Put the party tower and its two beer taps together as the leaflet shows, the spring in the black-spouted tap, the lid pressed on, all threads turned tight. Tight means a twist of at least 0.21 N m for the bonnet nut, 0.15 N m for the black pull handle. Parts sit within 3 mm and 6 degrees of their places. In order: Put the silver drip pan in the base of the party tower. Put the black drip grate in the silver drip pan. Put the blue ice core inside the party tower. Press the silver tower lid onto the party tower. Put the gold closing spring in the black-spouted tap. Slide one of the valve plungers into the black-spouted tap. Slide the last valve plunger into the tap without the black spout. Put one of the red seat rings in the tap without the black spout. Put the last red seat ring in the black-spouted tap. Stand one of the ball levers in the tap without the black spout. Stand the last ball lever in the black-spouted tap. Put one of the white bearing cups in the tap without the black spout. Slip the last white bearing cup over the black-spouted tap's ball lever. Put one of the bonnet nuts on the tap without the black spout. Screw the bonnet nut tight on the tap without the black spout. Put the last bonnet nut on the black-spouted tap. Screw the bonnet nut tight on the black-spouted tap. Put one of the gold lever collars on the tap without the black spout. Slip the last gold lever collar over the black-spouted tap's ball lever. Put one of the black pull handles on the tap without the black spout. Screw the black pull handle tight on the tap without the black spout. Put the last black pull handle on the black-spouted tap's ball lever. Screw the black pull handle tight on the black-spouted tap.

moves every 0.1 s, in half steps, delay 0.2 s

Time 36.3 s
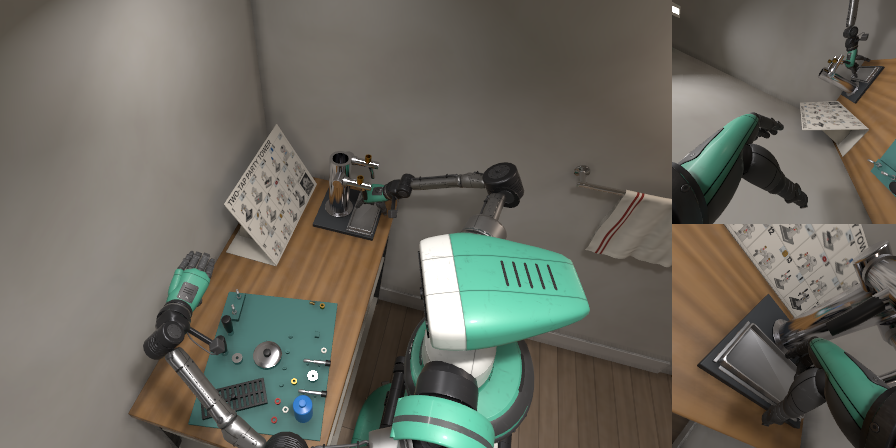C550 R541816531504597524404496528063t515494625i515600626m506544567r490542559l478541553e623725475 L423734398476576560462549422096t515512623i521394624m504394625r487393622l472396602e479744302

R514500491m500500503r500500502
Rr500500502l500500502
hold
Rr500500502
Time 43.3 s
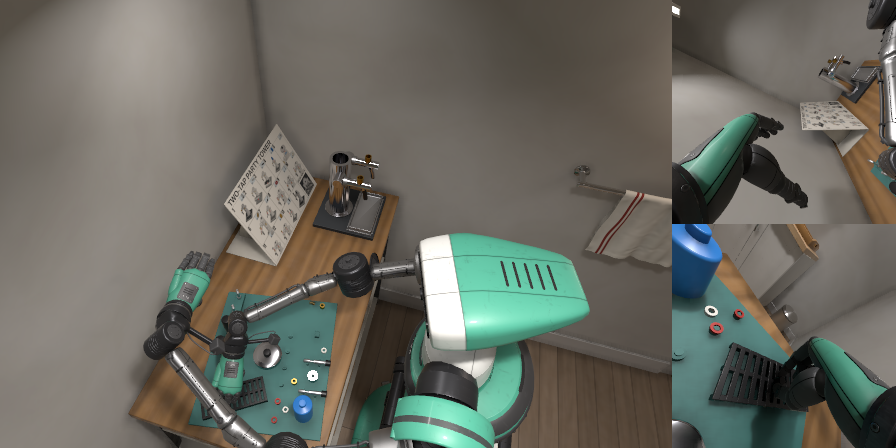C550 R436820362481598491500491400002t515533624i516558625m506544572r490540563l479539557e517757420 L423734398476576560462549422096t515512623i521394624m504394625r487393622l472396602e479744302

R502468499m500500497r500500497l500500498
R502482499m500500497r500500497l500500498
R502492499
Rm500500497r500501498l500501498
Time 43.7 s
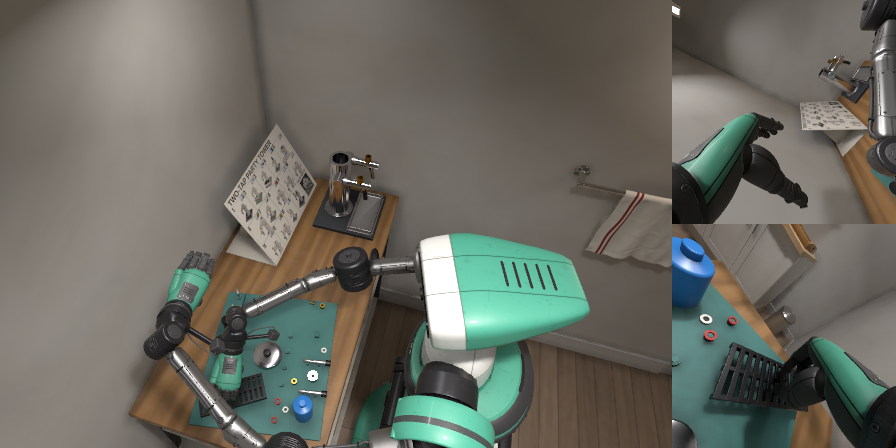C550 R436814362481598492500491400002t515534624i516558625m507544569r490540561l479540555e516755423 L423734398476576560462549422096t515512623i521394624m504394625r487393622l472396602e479744302

hold
R501498504
R512494519500506500500m500501498r499501499l500501499e507496544
R528490537500516500500e520496586
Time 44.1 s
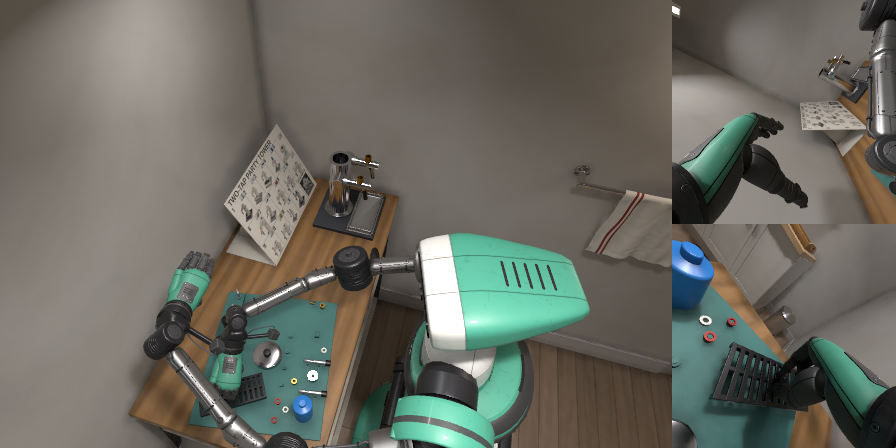C550 R436813362481598491500491400002t515534624i516558625m507544565r490541558l479541552e517755424 L423734398476576560462549422096t515512623i521394624m504394625r487393622l472396602e479744302

R547484563500526500500e538492622
R560480580500532500500m500500499r500501499e553486632
R567482588500534500500e565480629
R569482588500534500500e571474614
